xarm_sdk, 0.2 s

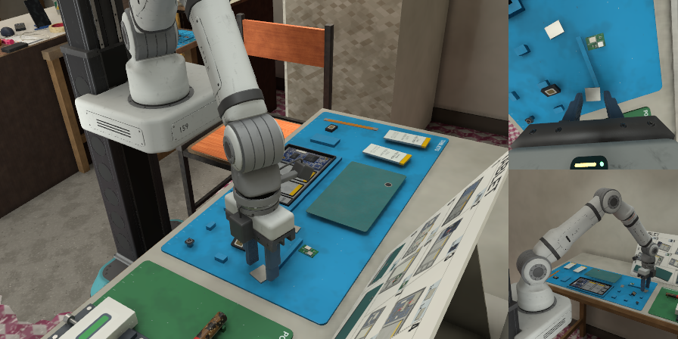R 581 -293 23, 0 0 -100, 97 -23 0, 39. Base. Camera 944 -749 568, -53 66 -53, 80 60 -6
arm.set_servo_cartesian([580.8, -293.3, 23.4, 179.9, 0.0, 76.7])
arm.set_gripper_position(305)
base.move(0.0, 0.0, 0.0)

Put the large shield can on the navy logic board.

arm.set_servo_cartesian([580.9, -293.3, 15.1, 180.0, 0.0, 75.7])
base.move(-0.2, 0.0, 0.0)
